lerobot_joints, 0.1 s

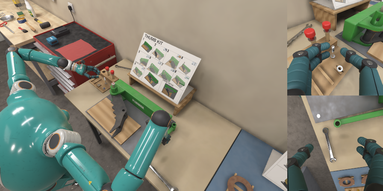R joints 143 120 -100 104 105 -107 23, 359 -513 163, -1 0 -100, 98 -17 -1, 98, tips 0 -58 146, 12 57 147, -12 57 147. L joints 78 100 -61 133 -116 13 -60, 511 167 109, 61 -67 -43, -74 -67 -1, 22, tips 0 20 145, 12 -19 146, -12 -19 147. Torso joints 407. Base. Camera 81 -682 900, 49 44 -75, 67 -74 0
{"right_j1.pos": 142.7, "right_j2.pos": 120.4, "right_j3.pos": -100.4, "right_j4.pos": 103.8, "right_j5.pos": 104.7, "right_j6.pos": -107.3, "right_j7.pos": 23.0, "right_grip.pos": 77, "right_thumb_x.pos": 0.0, "right_thumb_y.pos": -58.0, "right_thumb_z.pos": 145.7, "right_index_x.pos": 11.5, "right_index_y.pos": 56.6, "right_index_z.pos": 146.8, "right_middle_x.pos": -11.5, "right_middle_y.pos": 57.0, "right_middle_z.pos": 146.7, "left_j1.pos": 78.4, "left_j2.pos": 100.0, "left_j3.pos": -61.2, "left_j4.pos": 132.5, "left_j5.pos": -115.6, "left_j6.pos": 12.9, "left_j7.pos": -60.2, "left_grip.pos": 17, "left_thumb_x.pos": 0.0, "left_thumb_y.pos": 20.0, "left_thumb_z.pos": 145.4, "left_index_x.pos": 11.5, "left_index_y.pos": -19.2, "left_index_z.pos": 146.5, "left_middle_x.pos": -11.5, "left_middle_y.pos": -18.9, "left_middle_z.pos": 146.7, "t1.pos": 406.6, "forward.pos": 0.0, "left.pos": 0.0, "turn_left.pos": 0.0}

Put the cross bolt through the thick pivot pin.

{"right_j1.pos": 142.7, "right_j2.pos": 120.3, "right_j3.pos": -100.4, "right_j4.pos": 103.9, "right_j5.pos": 104.7, "right_j6.pos": -107.3, "right_j7.pos": 23.1, "right_grip.pos": 78, "right_thumb_x.pos": 0.0, "right_thumb_y.pos": -58.2, "right_thumb_z.pos": 145.7, "right_index_x.pos": 11.5, "right_index_y.pos": 57.0, "right_index_z.pos": 146.8, "right_middle_x.pos": -11.5, "right_middle_y.pos": 56.9, "right_middle_z.pos": 147.2, "left_j1.pos": 61.2, "left_j2.pos": 96.6, "left_j3.pos": -47.4, "left_j4.pos": 131.8, "left_j5.pos": -140.6, "left_j6.pos": 10.2, "left_j7.pos": -40.6, "left_grip.pos": 18, "left_thumb_x.pos": 0.0, "left_thumb_y.pos": 20.3, "left_thumb_z.pos": 145.5, "left_index_x.pos": 11.5, "left_index_y.pos": -19.6, "left_index_z.pos": 146.8, "left_middle_x.pos": -11.5, "left_middle_y.pos": -19.2, "left_middle_z.pos": 146.8, "t1.pos": 406.6, "forward.pos": -0.1, "left.pos": -0.1, "turn_left.pos": 0.0}
